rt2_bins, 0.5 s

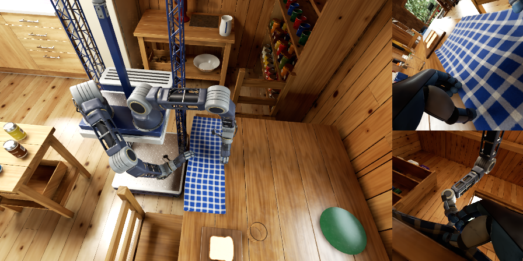R 257 377 32, -54 80 -26, 0 31 95, 22, tips 13 23 104, 18 57 105, 3 57 105, -11 56 103. L 258 564 25, 0 0 -100, -100 0 0, 44, tips 13 -11 105, 18 -68 105, 3 -67 105, -10 -68 102. Camera 866 434 1116, -59 -3 -81, -9 100 2

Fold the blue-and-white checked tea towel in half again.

0 128 127 126 128 128 128 215 128 132 128 128 124 128 128 123 129 128 123 128 128 128 128 128 128 128 115 128 128 128 128 128 128 128 128 128 128 128 128
